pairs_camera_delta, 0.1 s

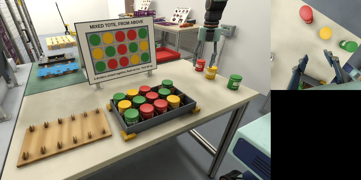R 362 -145 802, 3 85 52, 94 15 -29, 68. Base. Camera 436, -4 -85 -53

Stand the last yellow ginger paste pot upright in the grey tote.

position x=+42 y=-12 z=+21 rotation rx=+0.5 ry=-0.1 rz=+0.1 | base forward=+0 left=+0 turn_left=+0.0
